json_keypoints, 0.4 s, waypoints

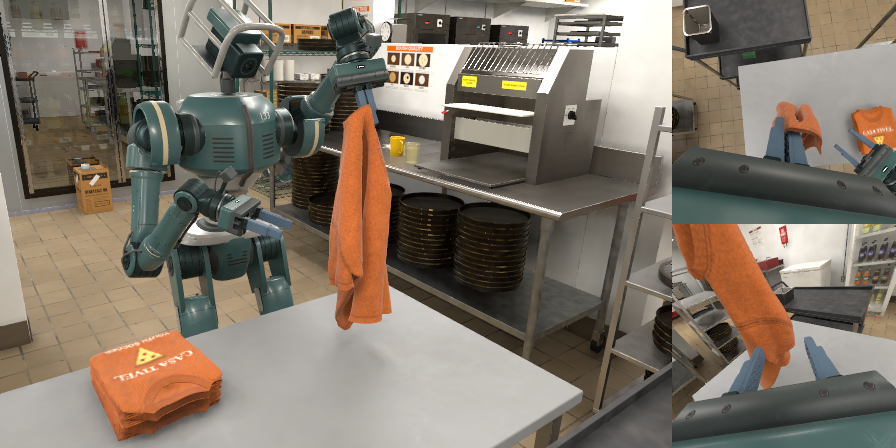R 496 -90 303, 71 66 -26, 68 -73 1, 55. L 559 85 526, 47 1 -88, -28 -95 -16, 3. Base. Camera 1443 -591 675, -79 53 -32, 55 83 2
{"right": {"points": [411.0, -169.6, 333.8, 469.9, -62.9, 302.5, 521.5, -117.9, 303.1]}, "left": {"points": [502.1, 84.3, 631.5, 555.5, 74.5, 523.9, 561.8, 95.8, 527.5]}, "base": [0.0, 0.0, 0.000]}

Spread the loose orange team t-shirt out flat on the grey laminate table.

{"right": {"points": [412.2, -166.8, 341.2, 472.0, -60.8, 309.3, 523.0, -116.4, 309.6]}, "left": {"points": [500.9, 85.2, 633.3, 555.4, 76.2, 526.3, 559.9, 95.5, 528.8]}, "base": [-0.1, -0.1, 0.000]}
